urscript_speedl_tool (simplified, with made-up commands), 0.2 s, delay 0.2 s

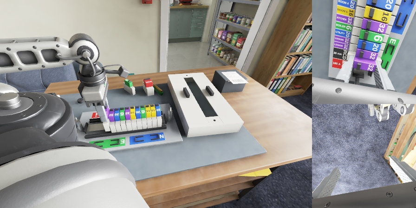R 430 112 -183, 0 100 0, -66 0 75, 110. L -172 321 337, 0 100 -1, 16 -1 -99, 42. Base. Head 49 40. Camera 412, 0 64 77, 100 0 0

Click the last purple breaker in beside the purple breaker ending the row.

right: speedl(in_tool([0.000, 0.000, 0.000, 0.00, 0.00, 0.00]), a=5)
right: rq_move(0)
left: speedl(in_tool([0.002, 0.000, 0.049, 0.00, 0.00, 0.00]), a=5)
left: rq_move(188)
set_base([0.000, 0.000, 0.00])
set_head([0.00, 0.00])
